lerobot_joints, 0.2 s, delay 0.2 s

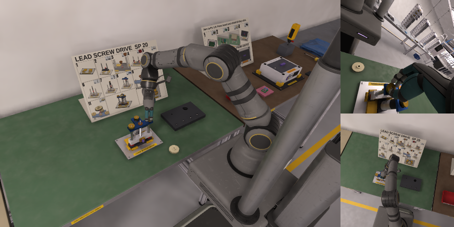R joints -31 36 -18 85 40 87 -139, 410 203 142, 0 1 -100, -77 63 0, 12, tips 11 26 104, 20 51 106, 5 50 104. Torso joints 588. Base. Camera -170 599 788, 57 -49 -66, -59 -80 9
{"j1.pos": -31.4, "j2.pos": 36.4, "j3.pos": -18.4, "j4.pos": 84.7, "j5.pos": 40.2, "j6.pos": 87.2, "j7.pos": -138.6, "grip.pos": 15, "thumb_x.pos": 11.1, "thumb_y.pos": 26.0, "thumb_z.pos": 104.0, "index_x.pos": 19.9, "index_y.pos": 51.0, "index_z.pos": 105.6, "middle_x.pos": 5.3, "middle_y.pos": 50.0, "middle_z.pos": 103.6, "t1.pos": 588.3, "forward.pos": 0.0, "left.pos": 0.0, "turn_left.pos": 0.0}

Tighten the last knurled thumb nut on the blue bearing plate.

{"j1.pos": -31.3, "j2.pos": 31.3, "j3.pos": -20.0, "j4.pos": 94.8, "j5.pos": 47.4, "j6.pos": 75.6, "j7.pos": -127.6, "grip.pos": 15, "thumb_x.pos": 13.6, "thumb_y.pos": 28.1, "thumb_z.pos": 104.0, "index_x.pos": 19.8, "index_y.pos": 52.5, "index_z.pos": 105.4, "middle_x.pos": 5.8, "middle_y.pos": 54.2, "middle_z.pos": 107.8, "t1.pos": 587.5, "forward.pos": 0.1, "left.pos": -0.2, "turn_left.pos": 0.0}
